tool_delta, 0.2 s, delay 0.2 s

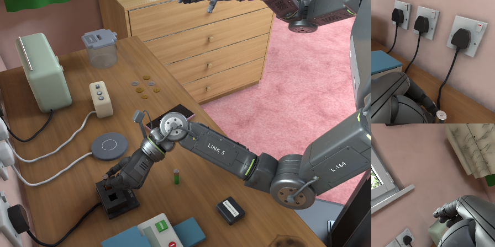R 21 349 797, -65 26 -71, -75 -14 64, 81, tips 13 -10 103, 18 89 104, 3 90 105, -11 90 102, -24 88 86. L -188 627 455, -81 58 9, 11 0 99, 3, tips 13 -27 104, 13 -48 105, 5 -38 52, -8 -35 47, -18 -35 43. Camera 1457, 0 70 72, 100 1 0

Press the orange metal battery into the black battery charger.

R500500500500500500500 L486500510500500500497t501487496i502512495m500500500r500501500l501501500
